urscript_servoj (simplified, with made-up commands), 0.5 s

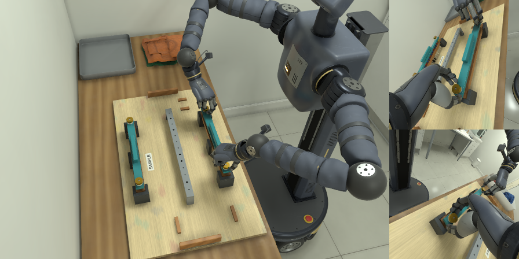R joints 97 41 -112 105 128 -54 -71, 421 -86 118, 0 0 -100, -45 89 0, 33, tips 14 23 124, 24 71 125, 6 71 126, -10 40 66, -21 39 59. L joints 105 72 -123 129 73 -36 14, 426 211 118, 0 0 -100, -67 74 0, 33, tips 15 -23 124, 23 -70 125, 6 -71 126, -10 -41 66, -21 -39 59. Torso joints 687. Base. Camera 721 911 1143, -16 -65 -75, -97 23 1
right: servoj([1.6923, 0.7098, -1.9629, 1.8334, 2.2302, -0.9347, -1.2468])
right: rq_move(167)
right: set_thumb([0.014, 0.023, 0.124])
right: set_index([0.024, 0.071, 0.125])
right: set_middle([0.006, 0.071, 0.126])
right: set_ring([-0.010, 0.040, 0.066])
right: set_little([-0.021, 0.039, 0.059])
left: servoj([1.8313, 1.2587, -2.1409, 2.2449, 1.2725, -0.6340, 0.2442])
left: rq_move(167)
left: set_thumb([0.015, -0.023, 0.124])
left: set_index([0.023, -0.070, 0.125])
left: set_middle([0.006, -0.071, 0.126])
left: set_ring([-0.010, -0.041, 0.066])
left: set_little([-0.021, -0.039, 0.059])
set_torso([0.687])
set_base([0.000, 0.000, 0.0000])

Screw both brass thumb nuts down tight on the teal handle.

right: servoj([1.6796, 0.6939, -1.9464, 1.8053, 2.2423, -0.9776, -1.2981])
right: rq_move(200)
right: set_thumb([0.015, 0.029, 0.124])
right: set_index([0.024, 0.064, 0.126])
right: set_middle([0.006, 0.064, 0.126])
right: set_ring([-0.010, 0.040, 0.065])
left: servoj([1.8389, 1.2476, -2.1440, 2.1952, 1.4954, -0.6180, -0.0766])
left: rq_move(194)
left: set_thumb([0.015, -0.029, 0.124])
left: set_index([0.023, -0.066, 0.125])
left: set_middle([0.007, -0.064, 0.125])
left: set_ring([-0.010, -0.040, 0.065])
left: set_little([-0.021, -0.040, 0.059])
set_base([0.000, 0.000, 0.0001])
